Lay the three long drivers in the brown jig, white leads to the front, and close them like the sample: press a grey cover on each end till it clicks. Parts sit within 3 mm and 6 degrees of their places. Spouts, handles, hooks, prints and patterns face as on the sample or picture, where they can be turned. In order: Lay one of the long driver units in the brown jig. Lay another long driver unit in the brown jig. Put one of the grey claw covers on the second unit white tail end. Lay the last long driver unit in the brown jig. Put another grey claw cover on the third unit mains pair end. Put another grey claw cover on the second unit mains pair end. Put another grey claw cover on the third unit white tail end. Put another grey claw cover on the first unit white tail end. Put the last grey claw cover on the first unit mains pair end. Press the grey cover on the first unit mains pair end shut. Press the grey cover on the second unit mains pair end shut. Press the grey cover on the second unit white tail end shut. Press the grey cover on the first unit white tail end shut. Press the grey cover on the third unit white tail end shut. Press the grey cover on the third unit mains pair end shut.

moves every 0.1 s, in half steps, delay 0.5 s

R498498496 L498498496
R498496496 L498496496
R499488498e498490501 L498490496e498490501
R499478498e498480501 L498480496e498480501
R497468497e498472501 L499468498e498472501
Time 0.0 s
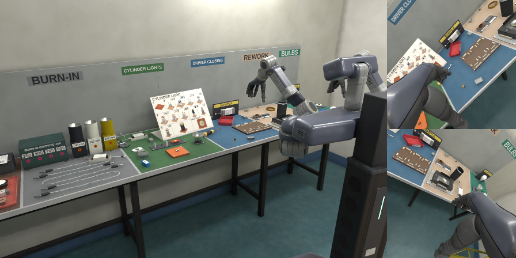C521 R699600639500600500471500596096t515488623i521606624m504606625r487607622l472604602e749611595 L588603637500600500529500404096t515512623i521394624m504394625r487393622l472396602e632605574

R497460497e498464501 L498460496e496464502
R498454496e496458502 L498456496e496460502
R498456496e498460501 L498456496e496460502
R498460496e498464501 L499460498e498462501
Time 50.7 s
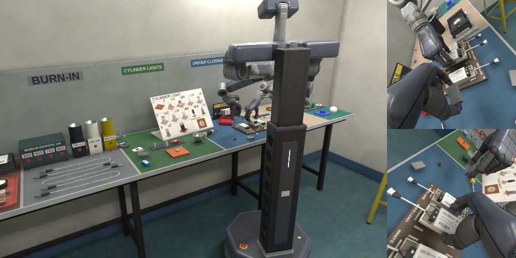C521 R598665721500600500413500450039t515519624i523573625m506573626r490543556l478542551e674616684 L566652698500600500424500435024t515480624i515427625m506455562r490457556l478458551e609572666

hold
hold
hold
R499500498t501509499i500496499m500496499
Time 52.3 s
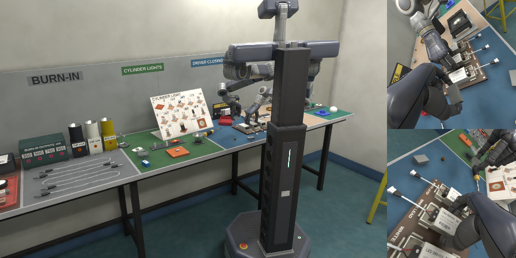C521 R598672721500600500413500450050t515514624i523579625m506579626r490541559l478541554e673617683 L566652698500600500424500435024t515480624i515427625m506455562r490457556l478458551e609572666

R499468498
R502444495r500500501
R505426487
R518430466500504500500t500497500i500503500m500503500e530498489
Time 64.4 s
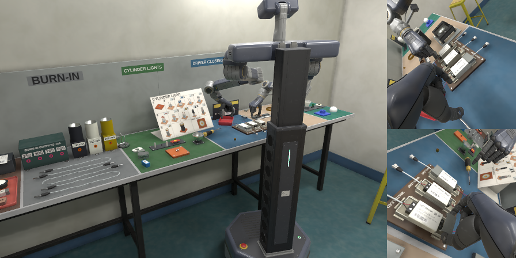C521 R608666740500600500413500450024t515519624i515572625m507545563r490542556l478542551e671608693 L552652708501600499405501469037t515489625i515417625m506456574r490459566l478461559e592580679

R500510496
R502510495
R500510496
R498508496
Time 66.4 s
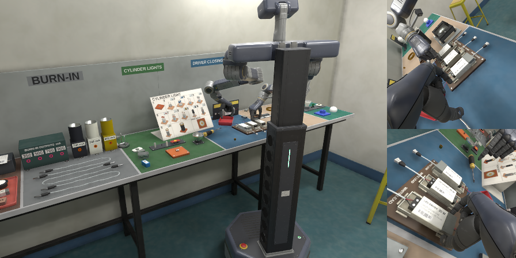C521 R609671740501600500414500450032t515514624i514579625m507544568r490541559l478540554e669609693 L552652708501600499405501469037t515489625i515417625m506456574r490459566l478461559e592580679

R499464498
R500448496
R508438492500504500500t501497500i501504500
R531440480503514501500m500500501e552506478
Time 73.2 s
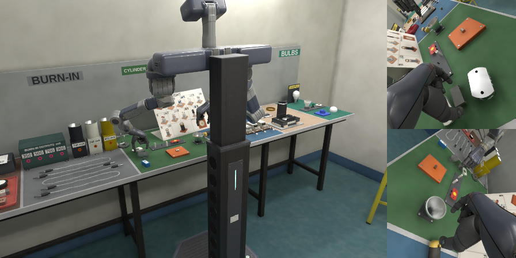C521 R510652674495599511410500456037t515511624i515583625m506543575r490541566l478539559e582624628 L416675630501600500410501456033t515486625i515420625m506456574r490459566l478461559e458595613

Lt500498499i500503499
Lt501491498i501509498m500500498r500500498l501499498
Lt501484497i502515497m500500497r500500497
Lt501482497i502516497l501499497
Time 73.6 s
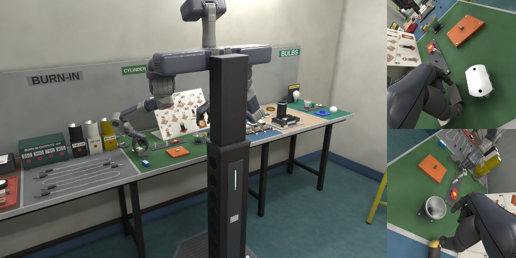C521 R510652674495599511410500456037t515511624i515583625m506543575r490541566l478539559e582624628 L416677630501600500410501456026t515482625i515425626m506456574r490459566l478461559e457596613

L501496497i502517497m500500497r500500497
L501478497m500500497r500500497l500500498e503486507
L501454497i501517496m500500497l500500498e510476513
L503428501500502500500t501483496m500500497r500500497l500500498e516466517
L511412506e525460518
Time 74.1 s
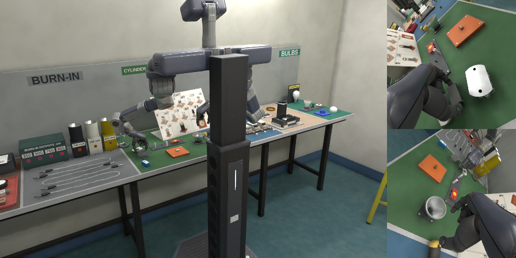C521 R510652674495599511410500456037t515511624i515583625m506543575r490541566l478539559e582624628 L416677630500600500410501456024t515481624i516427625m507456572r490459564l479460558e457596613

L536420528500508500500m500500497r500499497l500499498e542458517
L561440548500512500500
L578466561500514500500m500500497r500499498l500499498
L586484566500516500500
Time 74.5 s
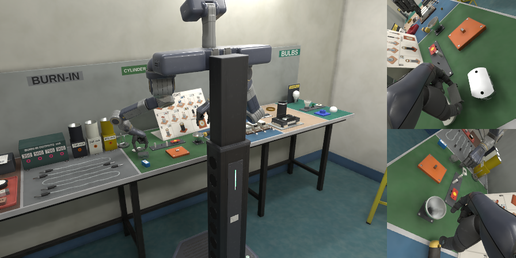C521 R510652674495599511410500456037t515511624i515583625m506543575r490541566l478539559e582624629 L416670630500600500410500456024t515480624i515427625m507456568r490459561l479460555e460591615

L588492569500518500500m500499498r500499498l500499498e551482498
L588494569500518500500e542482497
L587496567499516498500e533484497
L581494563501516497500
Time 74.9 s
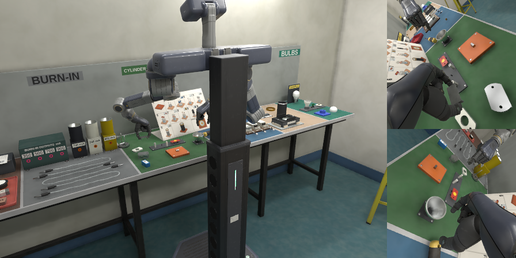C521 R510652674495599511410500456037t515511624i515583625m506543575r490541566l478539559e582624629 L425655638500600501407500462024t515480624i515427625m507456565r490459558l478459553e472584618

L565494551502512499500
L544496533502508499500
L523498514502504499500
L505498502
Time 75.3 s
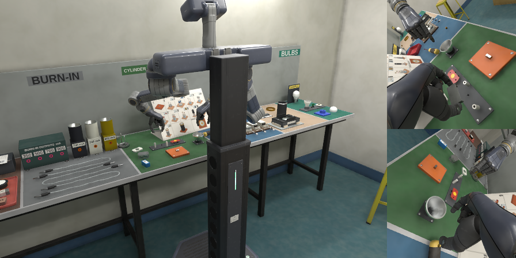C521 R510652674495599511410500456037t515511624i515583625m506543575r490541566l478539559e582624629 L445653653500600500403500475024t515480624i515427625m507455563r490458556l478458551e482580617

hold
hold
hold
hold
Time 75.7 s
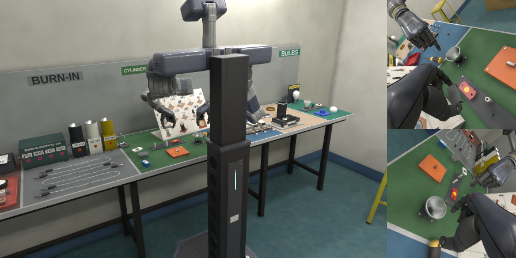C521 R510652674495599511410500456037t515511624i515583625m506543575r490541566l478539559e582624628 L458652664501600500401501483024t515480624i515427625m507455563r490458556l478458551e485580616

hold
L498500494
hold
L498498496
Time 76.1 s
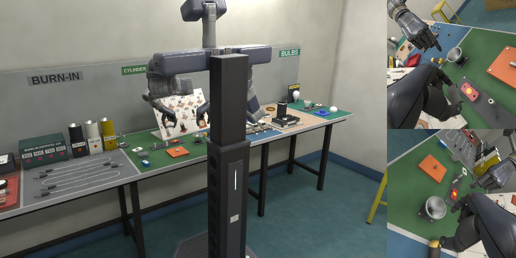C521 R510652674495599511410500456037t515511624i515583625m506543575r490541566l478539559e582624628 L458652664501600500401501483024t515480624i515427625m507455563r490458556l478458551e485580616

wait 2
B501501503
B504505511
B507510523
B511515536
B514520547
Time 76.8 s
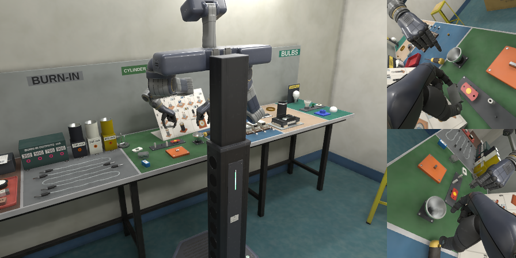C521 R510652674495599511410500456037t515511624i515583625m506543575r490541566l478539559e582624628 L457652664501600500401501483024t515480624i515427625m507455563r490458556l478458551e485580616

Lt500483496r500499500 B517525556
B519528564
B521531570
B522532574
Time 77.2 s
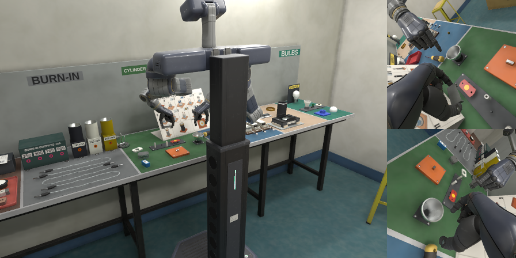C521 R502652674494599510412500452037t515511624i515583625m506543575r490541566l478539559e573624633 L450652661500600500402500479024t515480624i515427625m507455563r490458556l478458551e476580614

B522533576
B521533576
B521533574
B520531569
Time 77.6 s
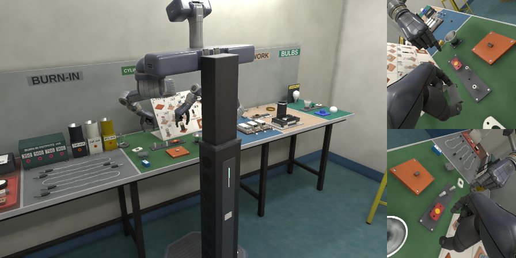C521 R466652669493599509422500437037t515511624i515583625m506543575r490541566l478539559e542624642 L417652647500600500408501461024t514480624i515427625m507455563r490457556l478458551e451580606

B518527563
B516523555
B514519546
B511515534
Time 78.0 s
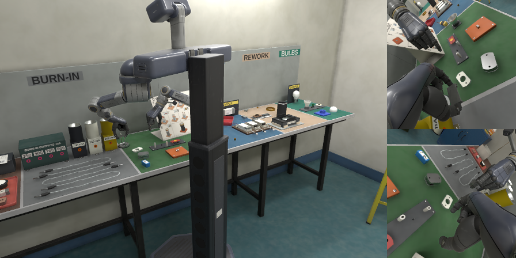C521 R424653654491599507439500421037t515511624i515583625m506543575r490541566l478539559e504624646 L381652622500600500419501441024t514480624i515427625m507455563r490457556l478458551e424580589

B507510522
B503504510
hold
L505498502
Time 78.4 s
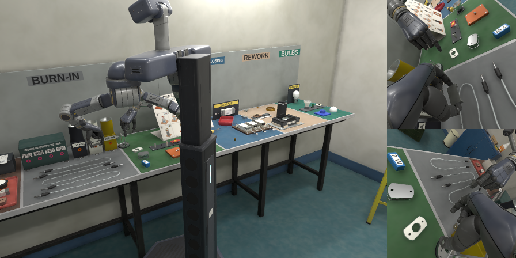C521 R393652635490599506454500411037t515511624i515583625m506543575r490541566l478539559e476624642 L357652595500600501431501427024t514480624i515427625m507455563r490457556l478458551e407580573

hold
hold
hold
hold
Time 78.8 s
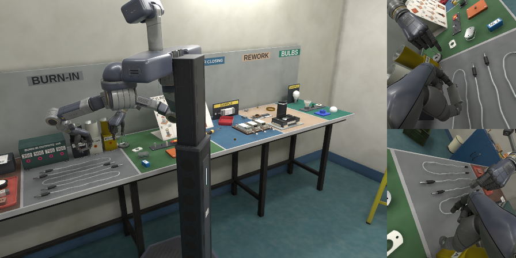C521 R384652628490599505460501409037t515511624i515583625m506543575r490541566l478539559e469624641 L351652586500600501436501423024t514480624i515427625m507455563r490457556l478458551e403580569

hold
hold
hold
R508494514502502506500
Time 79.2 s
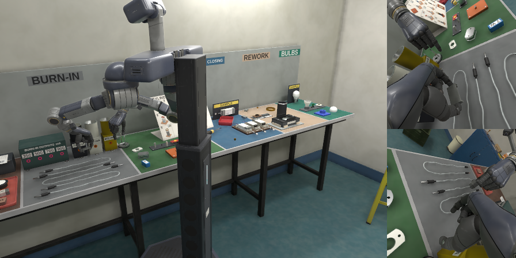C521 R385652629489599505459500409037t515511624i515583625m506543575r490541566l478539559e469624641 L352652587500600501436501424024t514480624i515427625m507455563r490457556l478458551e403580569

R514488533505504513500
R521486561505504513500
R528490586505504507500
R519492601503506503500
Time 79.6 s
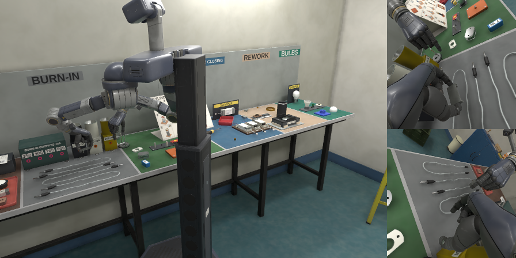C521 R385652629489599505459500409037t515511624i515583625m506543575r490541566l478539559e469624641 L351652587500600501436501424024t514480624i515427625m507455563r490457556l478458551e403580569

R505492604502512504500
R484492602501522502500e490468543
R470494598502530499500e480466545
R453498589502532499500e467468540
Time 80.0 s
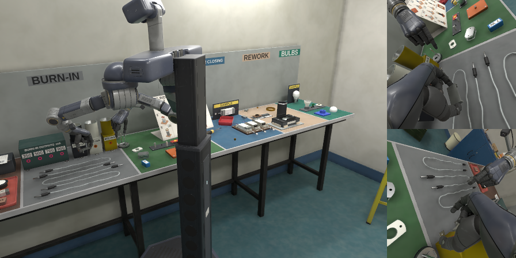C521 R388650639482598508457500410037t515511624i515583625m506543575r490541566l478539559e474624641 L351652587500600501436501424024t514480624i515427625m507455563r490457556l478458551e403580569

R439502578501534502500e455470532
R422514552503530501500e445474523
R415526525503522501500
R432532505503510503500
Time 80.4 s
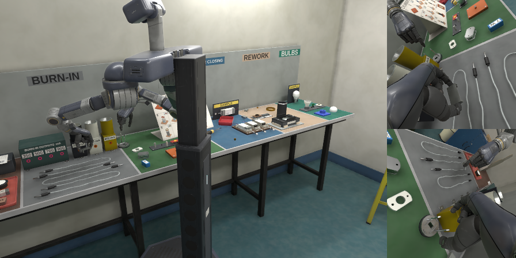C521 R387649663482598511446500416037t515511624i515583625m506543575r490541566l478539559e472617650 L351652587500600501436501424024t514480624i515427625m507455563r490457556l478458551e403580569

R459530496506502504500
R482516494
R498504494
hold
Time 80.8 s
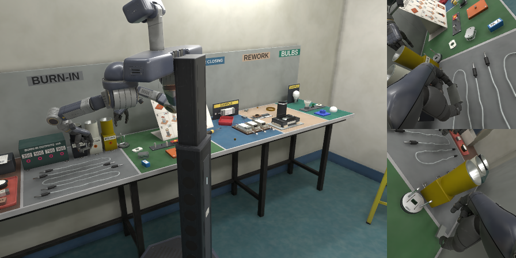C521 R373651678485598515429500430037t515511624i515583625m506543575r490541566l478539559e461612655 L351652587500600501436501424024t514480624i515427625m507455563r490457556l478458551e403580569

Lt502483497
hold
hold
R500498496
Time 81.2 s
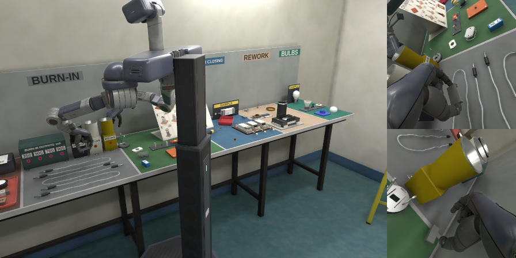C521 R364657678484597518427501432037t515511624i515583625m506543575r490541566l478539559e457612654 L351652587500600501436501424024t514480624i515427625m507455563r490457556l478458551e403580569

hold
hold
hold
R498498510
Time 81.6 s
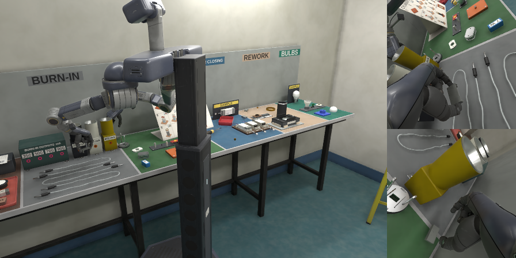C521 R365657678484597518427501432037t515511624i515583625m506543575r490541566l478539559e457612654 L351652587500600501436501424024t515481624i515427625m507455563r490457556l478458551e403580569

R495502524
R495526528
R495550524
R497550514
R500536504
R502518499
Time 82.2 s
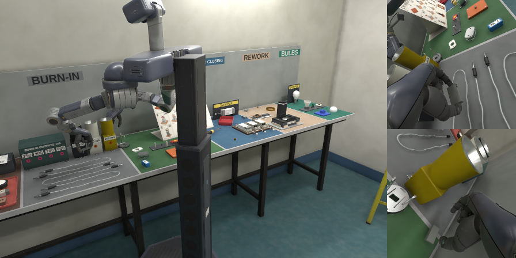C521 R364657680484597518427501432037t515511624i515583625m506543575r490541566l478539559e456611655 L351652587500600501436501424024t515481624i515427625m507455563r490457556l478458551e403580569

hold
hold
hold
hold
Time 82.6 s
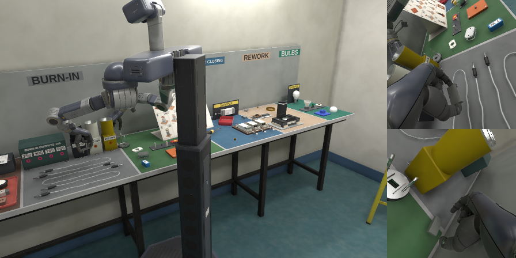C521 R363666685484597518427501432037t515511624i515583625m506543575r490541566l478539559e452610654 L351652587500600501436501424024t515481624i515427625m507455563r490457556l478458551e403580569

R501510497
R501522497499500503500
R502526495
R503526497t500505500i500496500
R501524497i500495500
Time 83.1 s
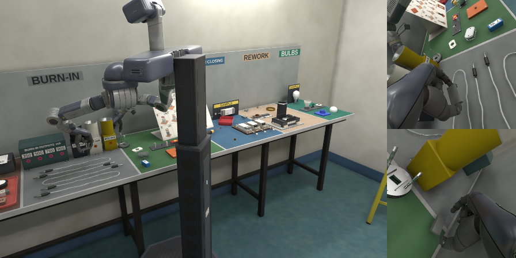C521 R363668685484597518427501432037t515511624i515583625m506543575r490541566l478539559e452610654 L351652587500600501436501424024t515481624i515427625m507455563r490457556l478458551e403580569

R501520497t500505500i500495500
R503510497t500504500i500495500
Rt500503500i500495500
R501498497t500503500i500495500
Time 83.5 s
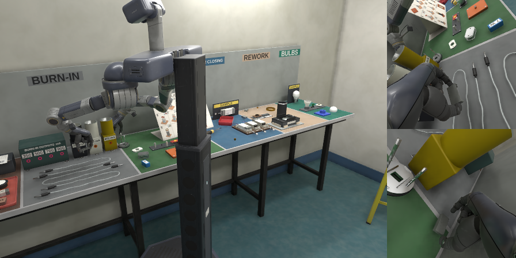C521 R363673685483597517427499432037t515511624i515583625m506543575r490541566l478539559e450611653 L351652587500600501436501424024t515481624i515427625m507455563r490457556l478458551e403580569

Rt500504500i500495500
Rt500502500i500497500
Rt501509499i501492499m500500498r500500498l501500499
Rt501515497i502485497m500500497r500500497l501500497
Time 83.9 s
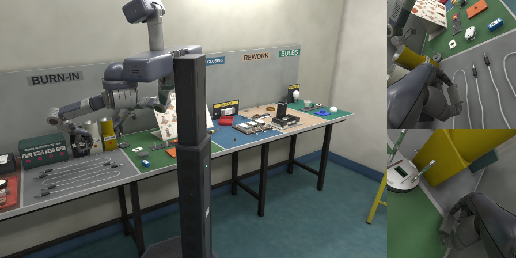C521 R363677685483597517427499432028t515517624i515576625m506543575r490541566l478539559e449612652 L351652587500600501436501424024t515481624i515427625m507455563r490457556l478458551e403580569

Rt501517497i502484496m500500497
R501494497t501518496i502482495m500500497r500500497
R501478497i502482496m500500497r500500497l501500498
R505456496m500500497l501501498e514492512
R513436490m500500497r500500497l500500498e530496514
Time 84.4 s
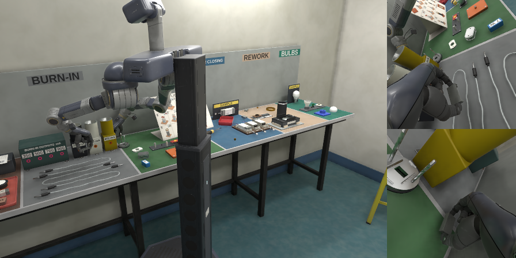C521 R363677685483597517427499432024t515519624i515573626m507543573r490541565l479539558e449612652 L351652587500600501436501424024t515481624i515427625m507455563r490457556l478458551e403580569

R526422485500502500500m500500497l500500498
R548426471500498500500
R568436460500494500500m500500497r500501497l500501498
R579446449500492500500
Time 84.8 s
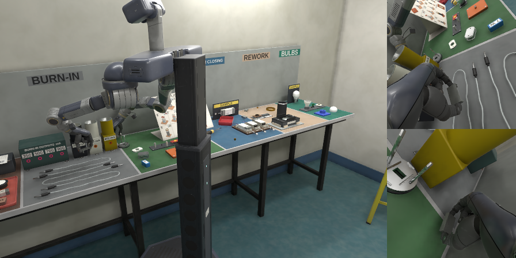C521 R363672685483597518427499432023t515519624i516573625m507543569r490540561l479540555e451611653 L351652587500600501436501424024t515481624i515427625m507455563r490457556l478458551e403580569

R577452441500490500500e563526474
R567460428499492498500m500501498r500501498l500501499e553526467
R556468416499494498500e540530457
R538476404e528532449
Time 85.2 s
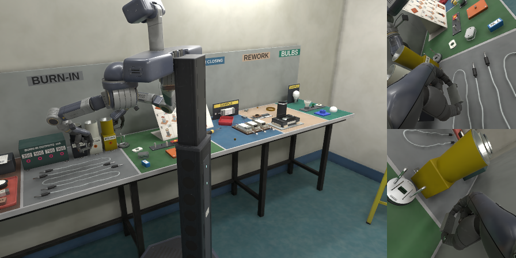C521 R372657680482597518428499431023t515520624i516573625m507543566r490540559l479540553e464615652 L351652587500600501436501424024t515481624i515427625m507455563r490457556l478458551e403580569

R523486395m500501499r499502499
R515498392
R511506393499498498500
R509512394499496498500
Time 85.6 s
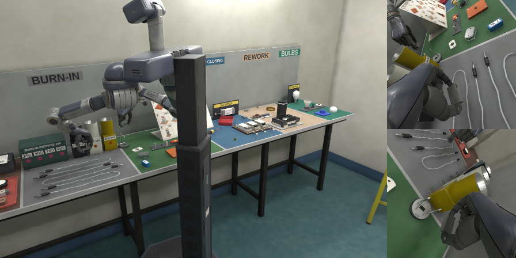C521 R387648665481597517432500427024t515520624i516573625m507544563r490542556l478541551e476622644 L352652587500600501436501424024t515481624i515427625m507455563r490457556l478458551e403580569

R508516397500496500500e497528410
R507516414500496500500
R506512432
R502508443500498500500
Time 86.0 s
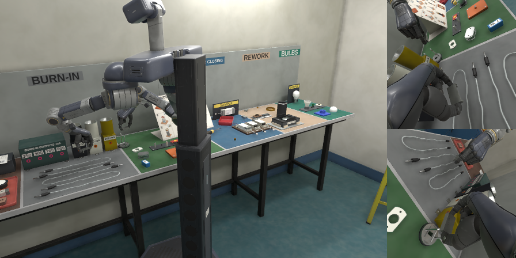C521 R391647642481597517432500426024t515520624i516573625m507545563r490543556l478542551e479630629 L351652587500600501436501424024t515481624i515427625m507455563r490457556l478458551e403580569

R501508445500498500500e450502376
R504512448499498498500e459492387
R509512455498498496500e480488426
R507504480e493494473
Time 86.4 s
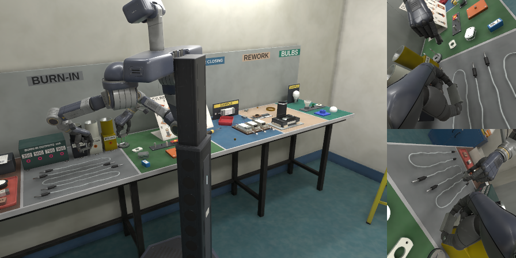C521 R392650624481597517434500425024t515520624i516573625m507545563r490543556l478542551e477635607 L351652587500600501436501424024t515481624i515427625m507455563r490457556l478458551e403580569

hold
hold
hold
hold
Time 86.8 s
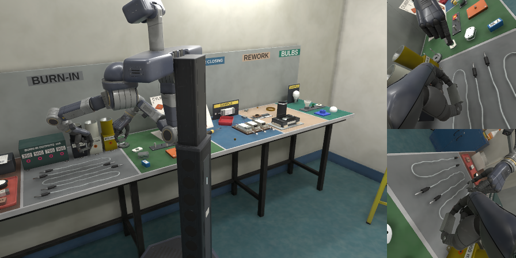C521 R392652613481597516435500424024t515520624i516573625m507545563r490543556l478542551e468634584 L351652587500600501436501424024t515481624i515427625m507455563r490457556l478458551e403580569

hold
hold
hold
B499499500
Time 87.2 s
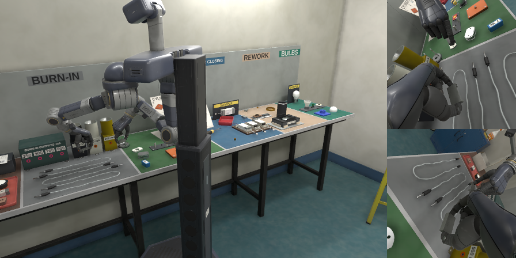C521 R393652613482597516435500424024t515520624i516573625m507545563r490543556l478542551e468634583 L351652587500600501436501424024t515481624i515427625m507455563r490457556l478458551e403580569

B498497499
R504500498 B495492498
B492487497
B489483496
Rt502517497 B487479494
B484475493
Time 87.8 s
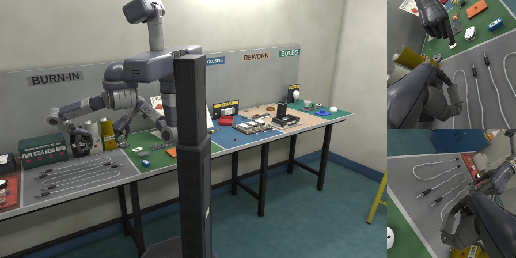C521 R393652613482597516435500424024t515520624i516573625m507545563r490543556l478542551e469634583 L352652587500600501435501424024t515481624i515427625m507455563r490457556l478458551e404580569

B481471493
B478468492
B476464491
B474460490
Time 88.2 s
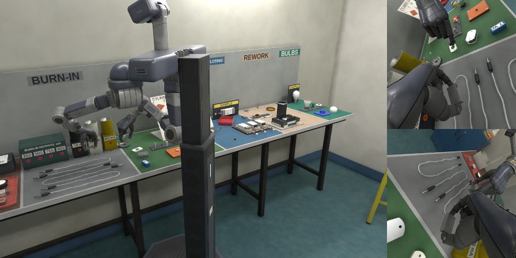C521 R401652619482597516434500425024t515520624i516573625m507545563r490543556l478542551e476634588 L359652594500600501434501424024t515481624i515427625m507455563r490457556l478458551e411580575

B472457489
B470454488
B468451487
B466449487
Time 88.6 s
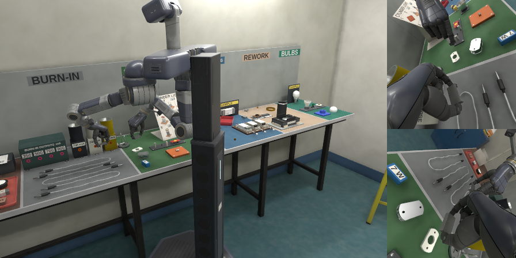C521 R416653631482597517432500427024t516519624i516572625m507545563r490543556l478542551e491634597 L374652606500600501433501426024t515481624i515427625m507455563r490457556l478458551e425580586

B465447486
B464445486
B462442485
B461441485
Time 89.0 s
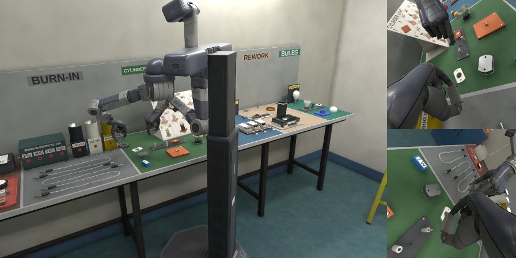C521 R439653647483597517430500429024t516519624i516572625m507545563r490543556l478542551e512634611 L396652624500600501430501429024t515481624i515427625m507455563r490457556l478458551e446580602

B460440485
B460439484
B460439484
B459439484
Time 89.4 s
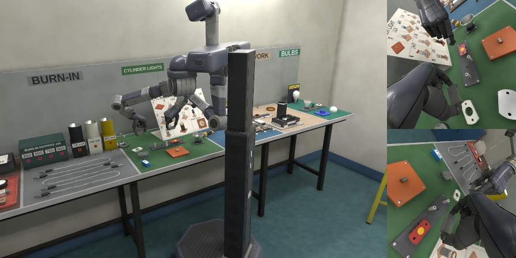C521 R467653665484597518427500432024t516519624i516572625m507545563r490543556l478542551e538634626 L423652644500600501427501432024t515481624i515427625m507455563r490457556l478458551e472580620

B459439484
B459439484
B460439485
B461440485
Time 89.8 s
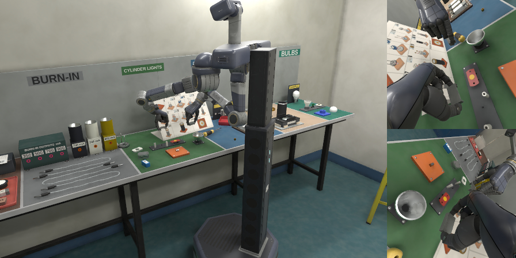C521 R499652684484597519423500436024t516519624i516572625m507545563r490543556l478542551e568634641 L454652665500600501424501435024t515481624i515427625m507455563r490457556l478458551e502580639

B462442485
B463443485
B464445486
B465447486
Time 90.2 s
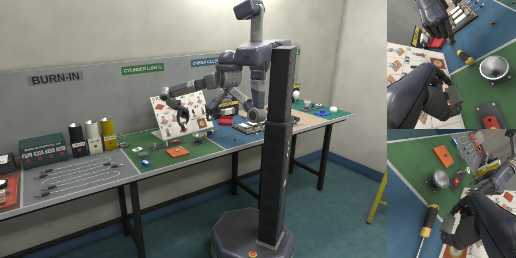C521 R532653701485597519420500440024t516519624i516572625m507545563r490543556l478542551e599634655 L486652684500600501421501439024t515481624i515427625m507455563r490457556l478458551e533580655

B466450487
B468452488
B471455489
B473458489
